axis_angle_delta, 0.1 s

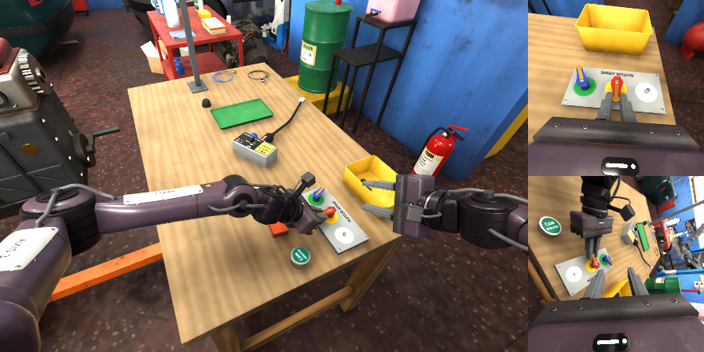R 542 -134 183, 56 63 -53, 60 13 79, 42. L 577 -47 41, 47 -60 -64, -79 -61 -1, 14. Camera 135 15 619, 69 14 -71, 20 -98 0

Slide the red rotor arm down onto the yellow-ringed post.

right position: 0.0 0.0 0.0
left position: 0.0 0.0 -0.6; gripper: 0.0
